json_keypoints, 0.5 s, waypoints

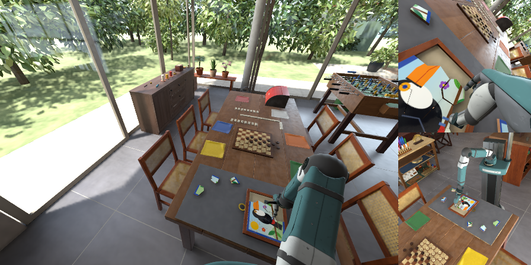R 496 -226 805, -23 -4 -97, 93 -29 -21, 43, tips 15 7 124, 15 86 125, 6 43 74. Base. Camera 26 183 1715, 79 9 -61, 11 -99 0
{"arm": {"points": [523.2, -221.5, 921.7, 466.7, -216.7, 811.4, 525.4, -235.0, 798.5], "thumb": [14.9, 6.8, 124.3], "index": [14.9, 86.1, 125.4], "middle": [6.5, 43.2, 74.0]}, "base": [0.0, 0.0, 0.000]}

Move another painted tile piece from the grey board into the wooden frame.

{"arm": {"points": [519.8, -217.7, 921.6, 463.3, -213.4, 811.3, 522.0, -231.2, 798.4], "thumb": [14.9, 6.9, 124.4], "middle": [6.5, 43.1, 74.2]}}
